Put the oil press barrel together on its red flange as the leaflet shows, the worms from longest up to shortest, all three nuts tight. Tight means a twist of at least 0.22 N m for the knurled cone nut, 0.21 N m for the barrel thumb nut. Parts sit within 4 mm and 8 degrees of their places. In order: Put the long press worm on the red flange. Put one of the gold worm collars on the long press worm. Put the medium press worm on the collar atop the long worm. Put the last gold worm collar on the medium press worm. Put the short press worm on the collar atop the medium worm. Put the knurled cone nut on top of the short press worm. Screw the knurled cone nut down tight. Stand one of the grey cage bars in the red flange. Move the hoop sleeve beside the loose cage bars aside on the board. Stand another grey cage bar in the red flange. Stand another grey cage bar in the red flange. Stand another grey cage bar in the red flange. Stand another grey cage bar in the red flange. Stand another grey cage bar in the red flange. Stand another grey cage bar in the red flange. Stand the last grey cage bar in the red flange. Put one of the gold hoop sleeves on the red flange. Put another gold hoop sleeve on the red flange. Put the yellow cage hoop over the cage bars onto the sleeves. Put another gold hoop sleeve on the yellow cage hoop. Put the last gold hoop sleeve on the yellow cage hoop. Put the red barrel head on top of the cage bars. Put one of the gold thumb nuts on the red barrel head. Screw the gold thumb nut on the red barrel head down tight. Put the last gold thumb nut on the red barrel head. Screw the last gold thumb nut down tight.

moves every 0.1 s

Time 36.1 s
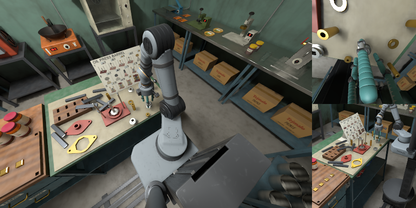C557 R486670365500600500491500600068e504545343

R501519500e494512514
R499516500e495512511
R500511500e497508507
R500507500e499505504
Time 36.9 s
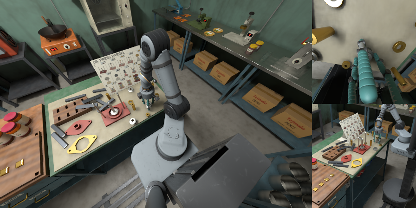C557 R487679365500600500491500600068e502550348

hold
hold
hold
hold
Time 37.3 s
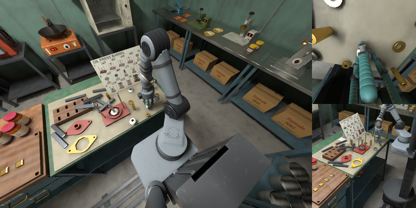C557 R487679365500600500491500600051e502550348

hold
hold
hold
hold
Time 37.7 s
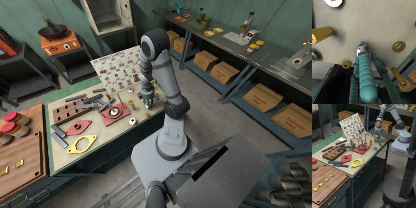C557 R487679365500600500491500600050e502550348

hold
R499491500
R499480500499500500500e515491486
R497467497
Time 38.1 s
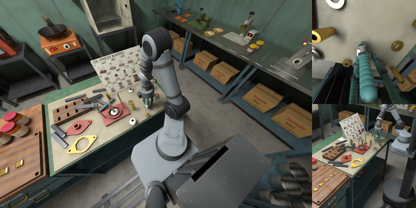C557 R487675365500600500491500600050e505548345

R493458492
R480460481
R468466470
R461472464500499500500
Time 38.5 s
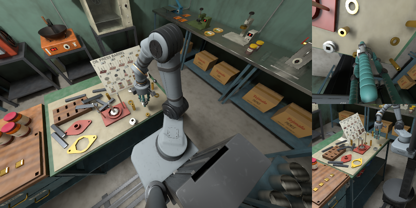C557 R479659358500600500491500600050e509541332

R459475461
R459477460499499500500
R458477461499499500500
R455476466
